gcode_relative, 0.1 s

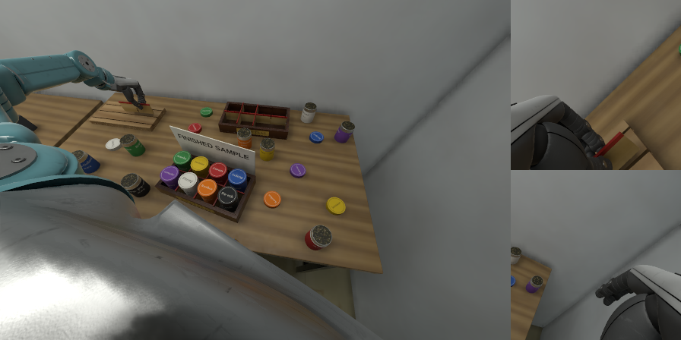R 452 -137 455, 0 0 -100, 100 0 0, 96, tips 15 -12 123, 21 106 124, 4 106 125. L 395 741 75, 0 0 -100, -93 -37 0, 0, tips 15 -40 124, 21 -53 126, 4 -53 125. Base. Head 31 57. Camera 128 37 508, 47 29 -84, 52 -85 0

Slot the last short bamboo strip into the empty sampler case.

T2 G91 G1 X5.1 Y-12.1 Z0.9 A-0.4 B-0.3 C-2.0 S0.0
